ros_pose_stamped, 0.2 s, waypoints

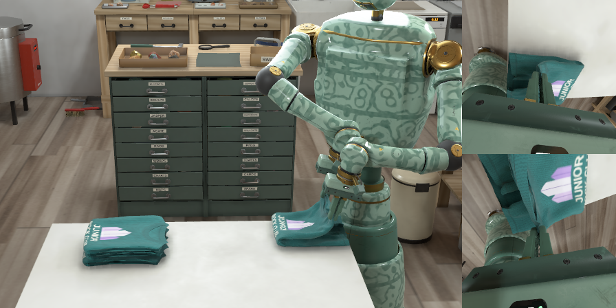R 345 -9 882, 14 -22 -97, 52 -82 26, 5. L 460 69 880, 14 -22 -97, 52 -81 26, 4. Base. Camera 2102 740 1803, -78 -49 -38, -53 85 1
right_pose: {position: {x: 0.3446, y: -0.0094, z: 0.8824}, orientation: {x: 0.952, y: 0.275, z: 0.038, w: 0.126}}
right_gripper: {position: 0.0045}
left_pose: {position: {x: 0.4598, y: 0.0687, z: 0.8803}, orientation: {x: 0.951, y: 0.281, z: 0.036, w: 0.126}}
left_gripper: {position: 0.0044}
base: {forward: 0.0000, left: 0.0000, turn_left: 0.000}

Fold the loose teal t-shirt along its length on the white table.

right_pose: {position: {x: 0.3409, y: -0.0054, z: 0.8748}, orientation: {x: 0.947, y: 0.278, z: 0.050, w: 0.154}}
right_gripper: {position: 0.0018}
left_pose: {position: {x: 0.4561, y: 0.0742, z: 0.8726}, orientation: {x: 0.947, y: 0.279, z: 0.047, w: 0.154}}
left_gripper: {position: 0.0012}
base: {forward: -0.0001, left: 0.0001, turn_left: 0.000}
